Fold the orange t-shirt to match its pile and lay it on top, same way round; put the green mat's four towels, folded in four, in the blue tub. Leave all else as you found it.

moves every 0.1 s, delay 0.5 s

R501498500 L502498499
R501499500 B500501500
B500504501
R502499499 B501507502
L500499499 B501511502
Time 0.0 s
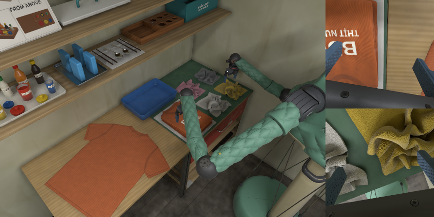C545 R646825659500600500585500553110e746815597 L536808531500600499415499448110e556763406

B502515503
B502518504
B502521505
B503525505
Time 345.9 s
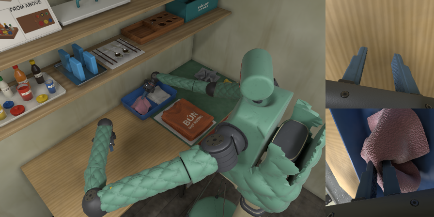C545 R458843618448568448548574548010e597787582 L415819477500600500461500592039e433742352

hold
R503498500
hold
hold
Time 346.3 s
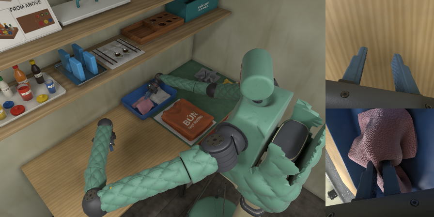C545 R464848623445562444544578544010e597788581 L415819477500600500461500592039e433742352

R501498500
hold
R501498500500500500500
R501496500
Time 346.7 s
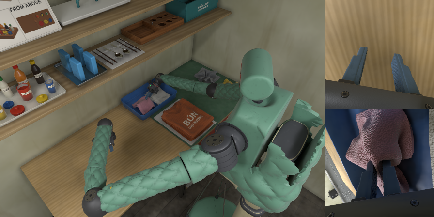C545 R465849624444562444544579544010e597788581 L415819477500600500461500592039e433742352

R501494499501500499500
R501493498502500499500
R500492498502500498500
R499491497502500498500
R498488496503500497500
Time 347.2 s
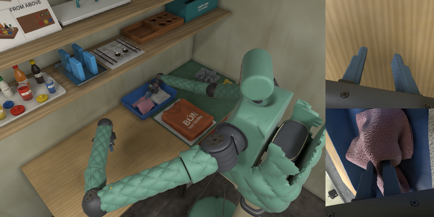C545 R465849624445562444544579544010e597788581 L415819477500600500461500592039e433742352

R499487496504500497500
R498485496505500496500e490487505
R498484496505500495500e488486506
R496481495506500494500
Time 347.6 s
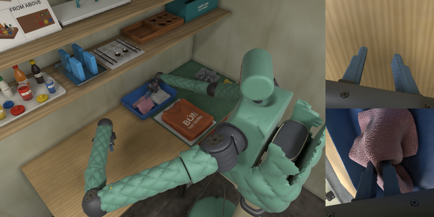C545 R464846623447565446546576546010e598787583 L415819477500600500461500592039e433742352

R495481493506500494500
R495477492507500493500
R495477492508500493500
R494475491508500492500
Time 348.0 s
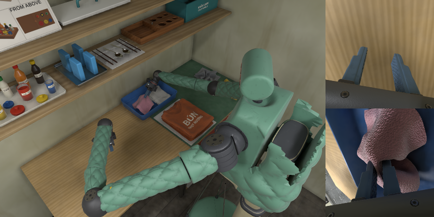C545 R462841621451572451551569551010e600784586 L415819477500600500461500592039e433742352

R494473490508500492500
R495471488508499492500
R497468485508499492500
R499467482508500492500
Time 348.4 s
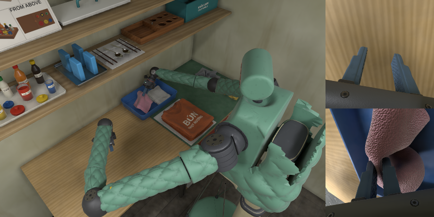C545 R459832618459581459557558558010e599779589 L415819477500600500461500592039e433742352

R502468479508500492500e486482505
R503469477508500493500e486483504
R504473475507500493500e485486501
R503481473507500493500
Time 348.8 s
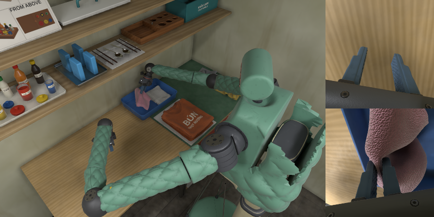C545 R457822614468589467562546563010e596774591 L415819477500600500461500592039e433742352

R503488470507500493500
R503495467505500494500
R504497463503500496500
R505499457502500497500
